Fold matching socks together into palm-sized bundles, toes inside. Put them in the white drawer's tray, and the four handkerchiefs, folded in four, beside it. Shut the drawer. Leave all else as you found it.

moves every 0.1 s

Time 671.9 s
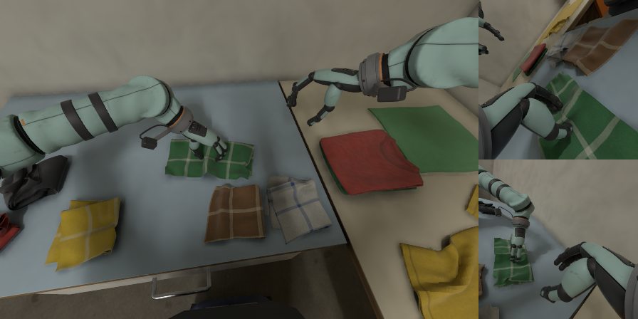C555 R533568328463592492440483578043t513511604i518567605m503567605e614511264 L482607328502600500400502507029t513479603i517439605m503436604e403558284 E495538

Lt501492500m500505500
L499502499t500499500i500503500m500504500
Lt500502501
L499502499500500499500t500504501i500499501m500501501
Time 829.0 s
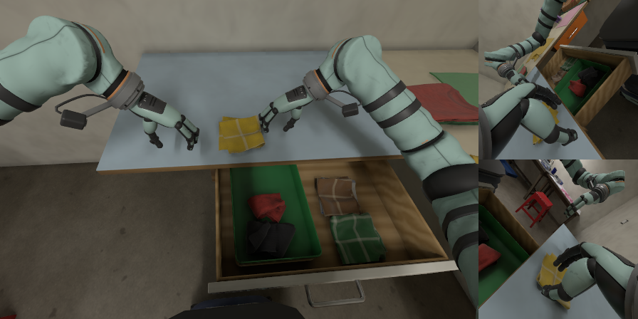C555 R525589337489599504401489491038t513514604i518565605m504564605e595573287 L467580316500600500400500502050t513492604i517429605m504429605e389549274 E495538

R500499499500500500500
R498499502
R493501508500499500500
R488505515m500501500
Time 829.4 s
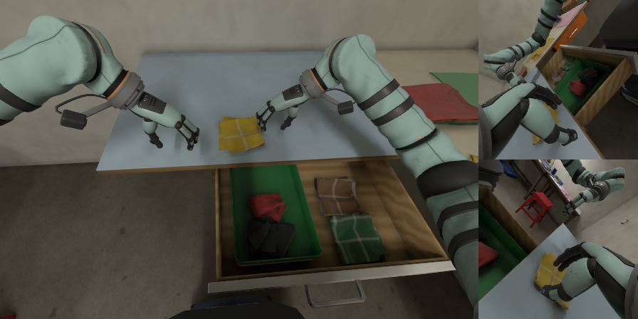C555 R523590340489599504401489491038t513514604i518565605m504564605e593573289 L467580316500600500400500502050t513492604i517429605m504429605e389549274 E495538

R482509523501499500500
R479511526501498500500
R481512523
R486512516501499500500
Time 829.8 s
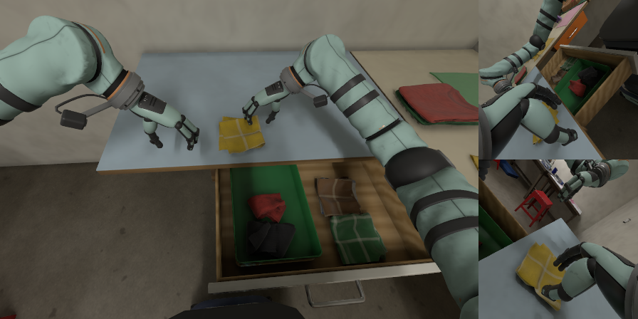C555 R515596351489599503401489488038t513514604i518565605m504565605e581573294 L467580316500600500400500502050t513492604i517429605m504429605e389549274 E495538

R493510507
R498510502
R500511500
R500511499
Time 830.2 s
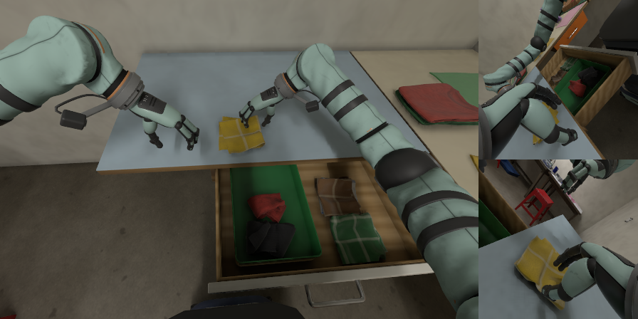C555 R514601353489599504401489488038t513514604i518565605m504565605e577574295 L467580316500600500400500502050t513492604i517429605m504429605e389549274 E495538

R500511498
R500510498
R501509499
R501507499
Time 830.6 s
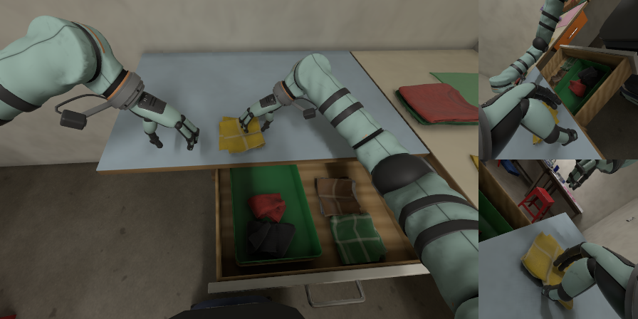C555 R514606353489599504401489488038t513514604i518565605m504565605e576577294 L467580316500600500400500502050t513492604i517429605m504429605e389549274 E495538

R500504499
R500501499
hold
R500500499
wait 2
Rt500501500i500499500m500499500
R499500499t500506499i500496499m500497499
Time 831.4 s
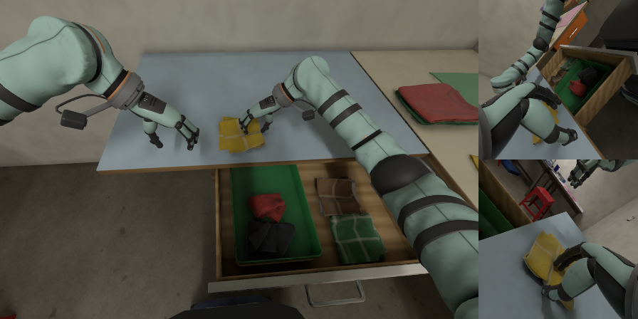C555 R514607353489599504401489488038t513514604i518564605m504565605e576578294 L467580316500600500400500502050t513492604i517429605m504429605e389549274 E495538

Rt501513498i499492499m500495499
R498500498500500501500t501520496i499488498m500493498
Rt502524493i499485496m500492498
R499499498500500501500t502517495i500488497m500492498
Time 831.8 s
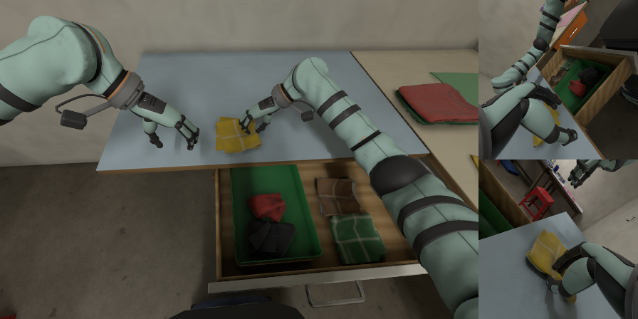C555 R513607352488599504401489488012t514531601i517553603m504558604e576578293 L467580316500600500400500502050t513492604i517429605m504429605e389549274 E495538

R499498498t501508498
R499498499t500499502i500499501m500497501
R499499499500500501500t499497502i500500501
R499499499t499496502
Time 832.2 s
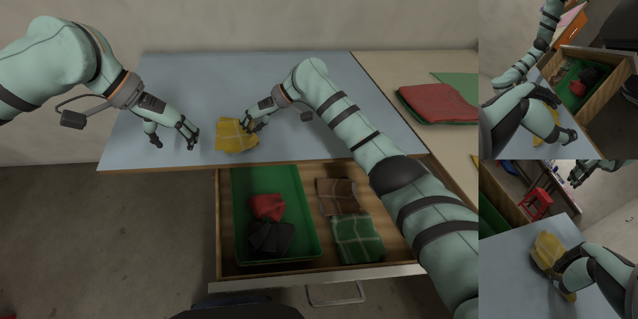C555 R512607352487599504401488488003t514536601i517549603m504553604e576578294 L467580316500600500400500502050t513492604i517429605m504429605e389549274 E495538

R499499499t499495502i500501501m500499501
R499498498
R499498498500500501500t500496502i500502501
R499498499t500494502i500503501
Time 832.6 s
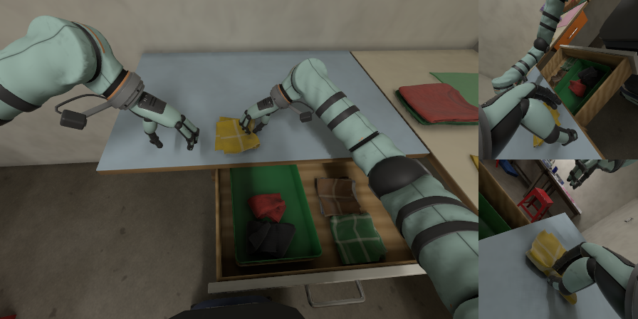C555 R512607352486599504402487488008t513531603i517550604m504552605e575579293 L467580316500600500400500502050t513492604i517429605m504429605e389549274 E495538

R499499499t500499501i500502501
R499499499t500504499i500498499m500498499
R499499498500500501500t501511497i500493498m500496499
Rt502517494i500489496m500494498
